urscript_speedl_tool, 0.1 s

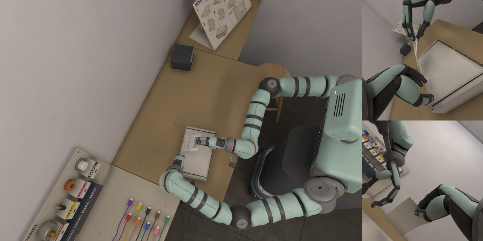R 2 976 284, -79 57 21, -57 -82 10, 0, tips 12 33 104, 16 41 104, 4 41 105. L -79 1045 201, 0 100 0, -9 0 -100, 30, tips 13 -18 104, 18 -61 106, 3 -61 105. Base. Camera 1977, -7 93 37, 100 8 0

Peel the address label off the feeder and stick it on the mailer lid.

speedl(in_tool([0.000, 0.000, 0.000, 0.00, 0.00, 0.00]), a=5) # right
rq_move(255) # right
set_thumb([0.000, 0.000, 0.000]) # right
set_index([0.000, 0.000, 0.000]) # right
set_middle([0.000, 0.000, 0.000]) # right
speedl(in_tool([0.000, 0.000, 0.000, 0.00, 0.00, 0.00]), a=5) # left
rq_move(161) # left
set_thumb([0.000, 0.000, 0.000]) # left
set_index([0.000, 0.000, 0.000]) # left
set_middle([0.000, 0.000, 0.000]) # left
set_base([0.000, 0.000, 0.00])
